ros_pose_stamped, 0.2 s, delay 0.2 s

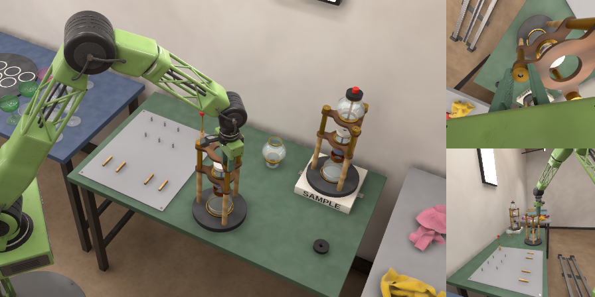R 791 -133 317, 1 -1 -100, -11 99 -1, 27. Base. Camera 293 -1223 1556, 29 66 -69, 93 -37 4
pose: {position: {x: 0.7909, y: -0.1330, z: 0.3171}, orientation: {x: -0.055, y: 0.998, z: -0.005, w: 0.003}}
gripper: {position: 0.0271}
base: {forward: 0.0000, left: 0.0000, turn_left: 0.000}

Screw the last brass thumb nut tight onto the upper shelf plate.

pose: {position: {x: 0.7911, y: -0.1322, z: 0.3180}, orientation: {x: -0.019, y: 1.000, z: -0.005, w: 0.008}}
gripper: {position: 0.0184}
